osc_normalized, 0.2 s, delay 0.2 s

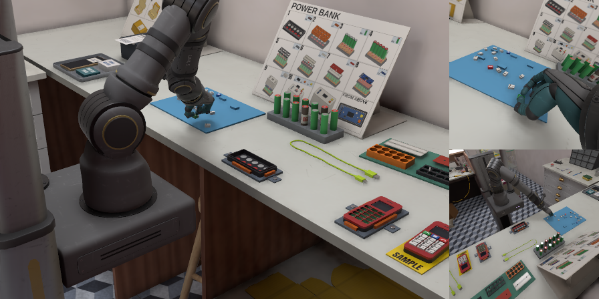R 454 280 26, 2 48 -87, 100 -4 0, 0, tips 15 29 91, 16 46 93, 6 36 58. Base. Camera -417 -909 640, 57 70 -44, 77 -63 0

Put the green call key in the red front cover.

[0.011, -0.231, 0.068, -0.014, 0.009, -0.012, 1.00, 0.000, 0.000, 0.000, 0.000, 0.000, 0.000, 0.000, 0.000, 0.000, 0.000, 0.000, 0.000]
